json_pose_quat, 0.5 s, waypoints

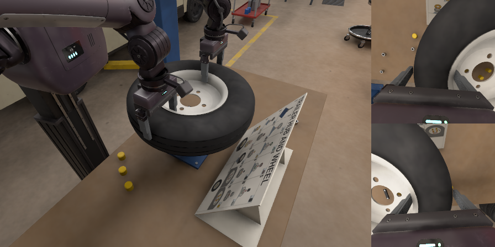R 420 -93 275, -1 0 -100, -25 -97 0, 102. L 492 196 273, 0 -2 -100, -24 -97 2, 102. Base. Camera 624 -443 664, -25 66 -71, 95 32 -4
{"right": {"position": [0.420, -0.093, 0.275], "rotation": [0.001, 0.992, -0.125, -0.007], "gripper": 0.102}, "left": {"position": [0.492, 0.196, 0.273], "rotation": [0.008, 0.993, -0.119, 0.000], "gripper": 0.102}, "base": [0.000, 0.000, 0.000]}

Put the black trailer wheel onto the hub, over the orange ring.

{"right": {"position": [0.419, -0.097, 0.205], "rotation": [-0.005, 0.993, -0.115, -0.005], "gripper": 0.088}, "left": {"position": [0.490, 0.192, 0.205], "rotation": [0.004, 0.993, -0.115, -0.003], "gripper": 0.088}, "base": [0.000, -0.001, -0.002]}
